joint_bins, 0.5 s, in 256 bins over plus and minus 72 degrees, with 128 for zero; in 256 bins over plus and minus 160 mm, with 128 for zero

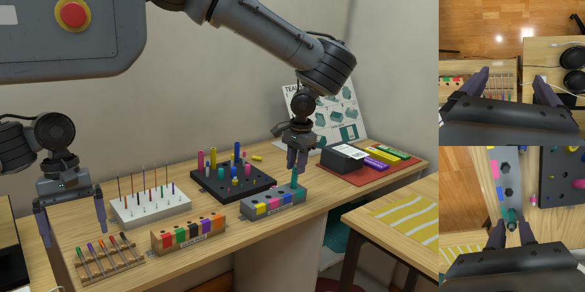R joints -45 49 40 82 -74 -26 128, 147 -658 118, 0 0 -100, 98 21 0, 30. L joints -25 20 -68 127 -10 -101 76, -11 -13 170, -24 -6 -97, 4 100 -7, 94. Torso joints 584. Base. Camera -661 -22 624, 83 -38 -40, -41 -91 2

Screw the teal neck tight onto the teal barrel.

113 141 120 132 143 144 38 80 128 128 128 128 128 128 128 255 128 128 128 128
